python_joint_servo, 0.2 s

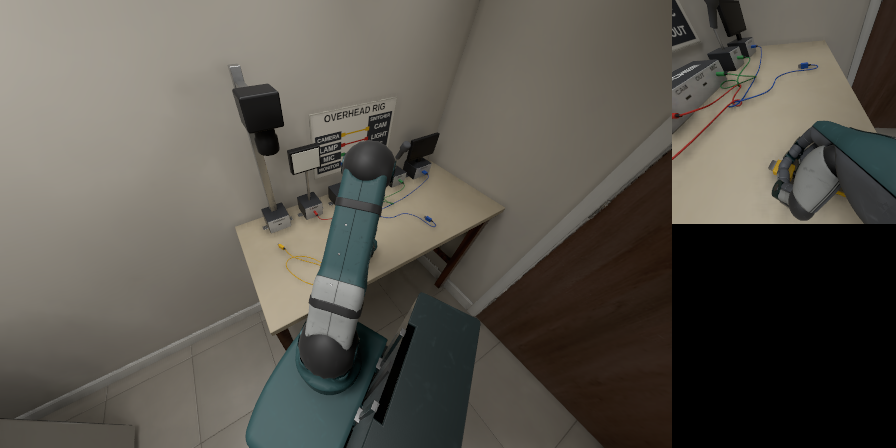R joints 76 40 134 -34 74, 207 -453 872, 65 -24 -72, -61 -72 -31, 0, tips 17 41 106, 19 51 108, 6 45 63. Torso joints 677. Base. Head -59 47. Camera -19 104 1629, 36 -59 -73, -86 -52 0
arm.servo_j([1.334, 0.693, 2.340, -0.592, 1.285])
arm.gripper.move(0.000)
arm.move_thumb(0.017, 0.041, 0.106)
arm.move_index(0.019, 0.051, 0.108)
arm.move_middle(0.006, 0.045, 0.063)
torso.move(0.677)
base.move(0.000, 0.000, 0.000)
head.move(-1.027, 0.814)

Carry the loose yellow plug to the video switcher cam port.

arm.servo_j([1.335, 0.688, 2.332, -0.558, 1.305])
arm.move_thumb(0.021, 0.058, 0.094)
arm.move_index(0.023, 0.035, 0.095)
arm.move_middle(0.006, 0.045, 0.062)
